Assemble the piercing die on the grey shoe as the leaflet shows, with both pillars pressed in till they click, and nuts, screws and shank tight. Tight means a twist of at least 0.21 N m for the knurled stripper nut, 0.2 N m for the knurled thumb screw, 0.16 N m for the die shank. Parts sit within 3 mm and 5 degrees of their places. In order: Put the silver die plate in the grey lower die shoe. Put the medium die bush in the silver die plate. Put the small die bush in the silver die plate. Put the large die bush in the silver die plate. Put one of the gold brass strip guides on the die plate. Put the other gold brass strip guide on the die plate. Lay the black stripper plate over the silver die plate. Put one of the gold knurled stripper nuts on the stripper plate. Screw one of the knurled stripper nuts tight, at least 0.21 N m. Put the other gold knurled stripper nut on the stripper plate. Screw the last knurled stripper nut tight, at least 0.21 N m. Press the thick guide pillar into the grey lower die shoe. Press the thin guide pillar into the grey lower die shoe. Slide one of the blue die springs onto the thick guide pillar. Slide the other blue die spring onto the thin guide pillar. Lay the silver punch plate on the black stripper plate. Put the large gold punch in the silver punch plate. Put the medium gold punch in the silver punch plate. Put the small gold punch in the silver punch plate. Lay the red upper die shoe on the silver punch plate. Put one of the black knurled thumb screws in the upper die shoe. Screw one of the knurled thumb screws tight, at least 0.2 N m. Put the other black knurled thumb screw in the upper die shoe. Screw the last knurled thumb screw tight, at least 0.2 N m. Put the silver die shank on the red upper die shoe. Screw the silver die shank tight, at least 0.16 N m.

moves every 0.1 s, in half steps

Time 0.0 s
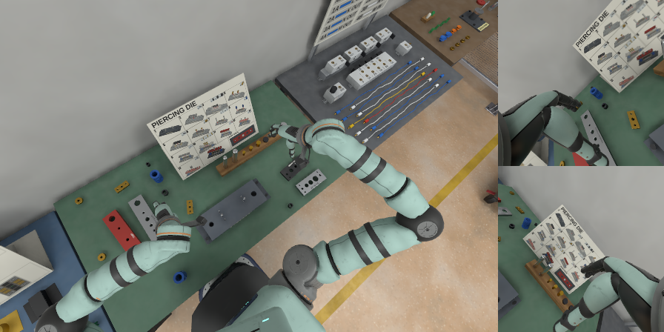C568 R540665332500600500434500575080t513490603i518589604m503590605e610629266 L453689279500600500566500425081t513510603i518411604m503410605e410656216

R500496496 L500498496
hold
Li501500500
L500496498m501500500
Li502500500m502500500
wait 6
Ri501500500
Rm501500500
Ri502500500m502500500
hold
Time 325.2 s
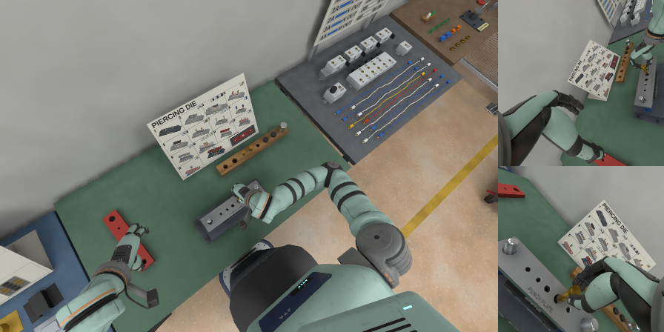C568 R508706299501600500441500581014t513525605i520552606m505553605e586683313 L447653254499600500510500401067t513500604i520421605m505421605e425615161

L504496500500500500500
L502496500
R502498500
hold
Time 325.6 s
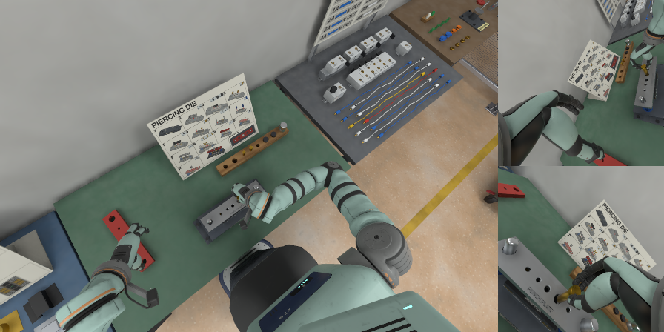C568 R508707299501600500441500581014t513525605i520552606m505553605e586683313 L447653254500600500510500401067t513500604i520421605m505421605e425615161

R502500498502500502500
R500504498
R500508498
R502514498
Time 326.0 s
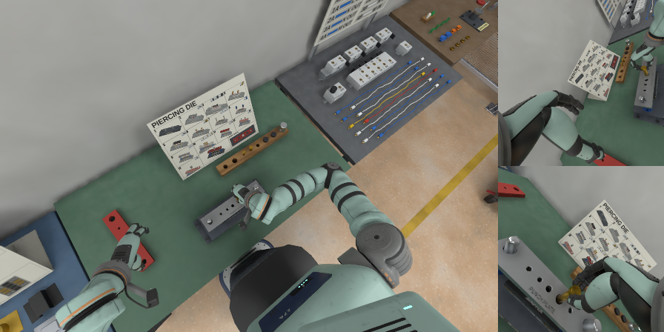C568 R508708298500600501441499581014t513525605i520552606m505553605e586684312 L447653254500600500510500401067t513500604i520421605m505421605e425615161

R504524498
R504530498
R504532500
R504530500
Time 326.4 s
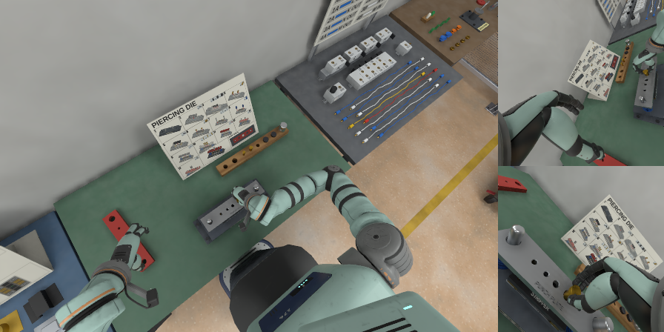C568 R508716299500600501441499581014t513525605i520552606m505553605e588686311 L447653254500600500510500401067t513500604i520421605m505421605e425615161

R502522498
R502512500
R502504500
hold
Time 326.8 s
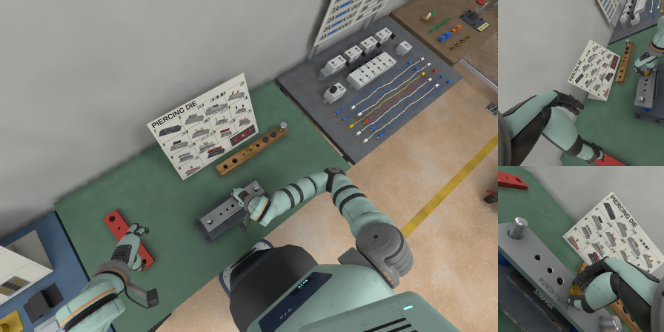C568 R508719298500600501441499581014t513525605i520552606m505553605e589687310 L447653254500600500510500401067t513500604i520421605m505421605e425615161

hold
Rt501507499i500497499m500497499
R502496500t500502500i500499500m500499500
Rt500499500i500501500m500501500
